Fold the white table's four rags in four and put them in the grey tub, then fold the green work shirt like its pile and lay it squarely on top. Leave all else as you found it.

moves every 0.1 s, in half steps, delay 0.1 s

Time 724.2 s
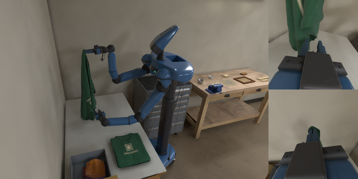C528 R394612627403507475475500597002e463687647 L412760613450508586587500550032e520750577

L480504530503500503500
hold
hold
L503498500
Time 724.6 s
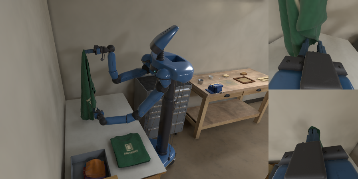C528 R394612627403507475475500597002e463687647 L408761620451504587587500549032e515747579

hold
hold
hold
hold
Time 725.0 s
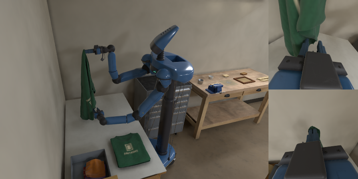C528 R395612626403507475475500597002e463687647 L408761620450504587587500550032e516747579

hold
hold
hold
hold
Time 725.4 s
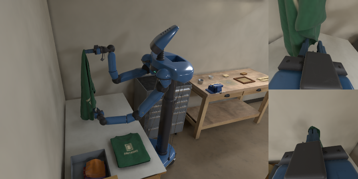C528 R394612627403507475475500597002e463687647 L408761620450504587587500550032e516747579

hold
hold
hold
hold
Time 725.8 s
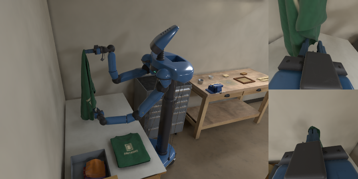C528 R394612627403507475475500597002e463687647 L408761620450504587587500550032e516747579

hold
hold
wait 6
L500500503500500500495
L497504510
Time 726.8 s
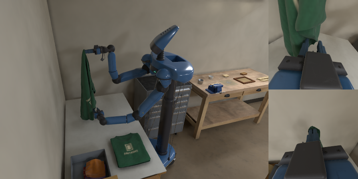C528 R394612627403507475475500597002e463687647 L408761620450504587587500550032e516747579

L495506519
L494506523
L494504523
L492502522
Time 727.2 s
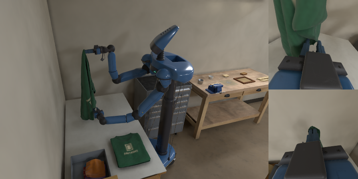C528 R394612627403507475475500597002e463687647 L407763623451504587587500549027e514746581

L492502522
L490502522
L490500522
L490500522
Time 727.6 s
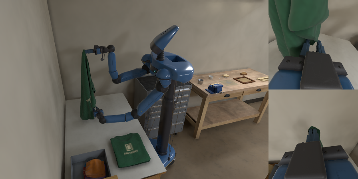C528 R394612627403507475475500597002e463687647 L405763628451504587587500550027e512745583

L487500523
L485498521
L486498520
L493500512
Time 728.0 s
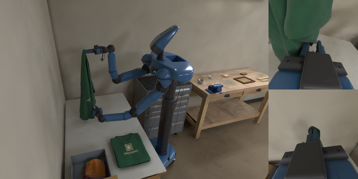C528 R394612627403507475475500597002e463687647 L402763633451504587587500550027e509742585

hold
hold
hold
hold
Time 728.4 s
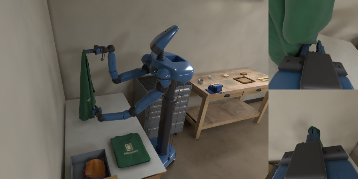C528 R394612627403507475475500597002e463687647 L401763635451504587587500549027e507741585

hold
hold
hold
hold
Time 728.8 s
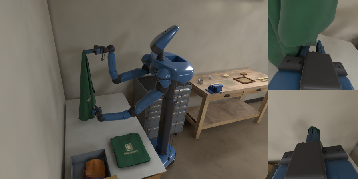C528 R394612627403507475475500597002e463687647 L401763635451504587587500550027e507741585

hold
hold
hold
hold
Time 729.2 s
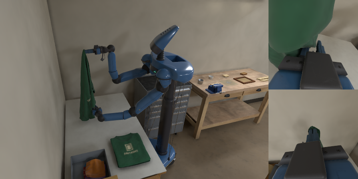C528 R394612627403507475475500597002e463687647 L401763635450504587587500550027e507741585

hold
hold
hold
hold
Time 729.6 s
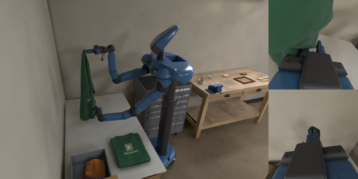C528 R394612627403507475475500597002e463687647 L401763635451504587587500550027e507741585

hold
hold
hold
hold
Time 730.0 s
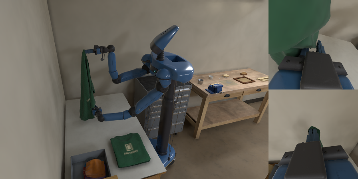C528 R394612627403507475475500597002e463687647 L401763635451504587587500550027e507741585

hold
hold
hold
hold
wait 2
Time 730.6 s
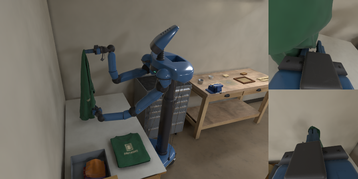C528 R394612627403507475475500597002e463687647 L401763635451504587587500550027e507741585

hold
hold
hold
hold
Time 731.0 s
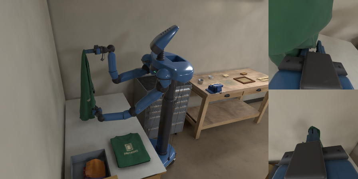C528 R394612627403507475475500597002e463687647 L401763635451504587587500550027e507741585

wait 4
L500500500500500500494
hold
hold
hold
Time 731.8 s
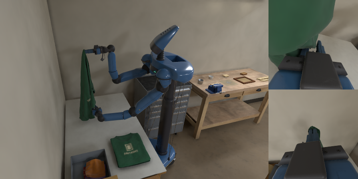C528 R394612627403507475475500597002e463687647 L401763635451504587587500550027e507741585

L502498501500500500494
hold
L500498500500500500495
hold
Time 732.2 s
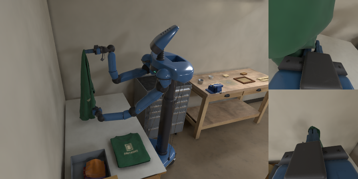C528 R394612627403507475475500597002e463687647 L401763635451504587587500550015e507741585

L501500498500500500497
hold
L502498501500500500497
hold
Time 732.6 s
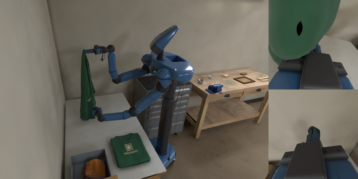C528 R394612627403507475475500597002e463687647 L401763635451504587587500550007e507741585

hold
hold
hold
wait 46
R495496532500502500500 L509490476497498500500
